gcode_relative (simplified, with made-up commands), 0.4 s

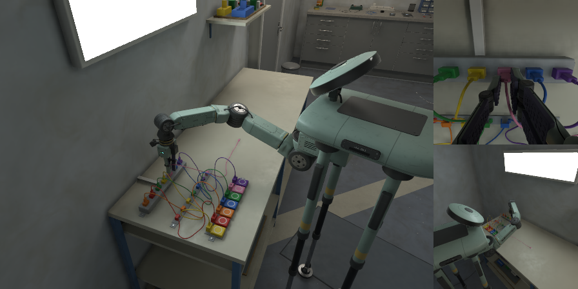R 699 392 935, 0 0 -100, 30 -95 0, 14. Base. Camera -148 1064 1810, 52 -63 -57, -77 -64 -1

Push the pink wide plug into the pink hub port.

G91 G1 X0.0 Y0.2 Z-1.0 A0.0 B0.0 C0.0 S26.5
